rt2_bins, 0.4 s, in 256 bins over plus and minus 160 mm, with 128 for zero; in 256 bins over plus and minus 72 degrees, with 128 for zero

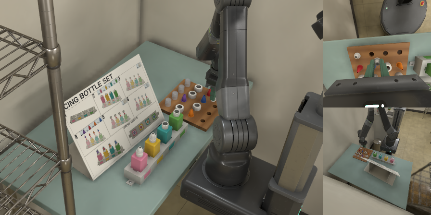R 272 -347 86, 1 0 -100, 1 100 0, 15. Base. Camera -210 1024 1242, 35 -67 -65, -86 -51 6

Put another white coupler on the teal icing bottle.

0 142 189 161 128 129 128 255 128 128 128
